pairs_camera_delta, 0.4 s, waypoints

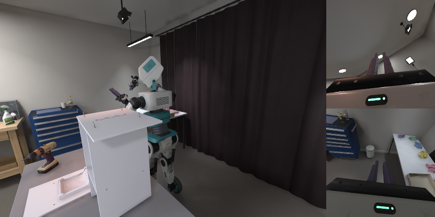R -465 -276 1968, -44 42 80, 83 -15 54, 18. L -538 -200 1408, -55 -59 -60, -82 22 53, 17. Base. Camera 703, -3 -98 -22

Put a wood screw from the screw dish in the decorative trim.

R: position x=+0 y=+0 z=+0 rotation rx=+0.0 ry=+0.1 rz=+0.0 | L: position x=-42 y=+57 z=+15 rotation rx=-28.4 ry=+3.8 rz=+11.5 grip=-3 | base forward=+0 left=+0 turn_left=+0.0
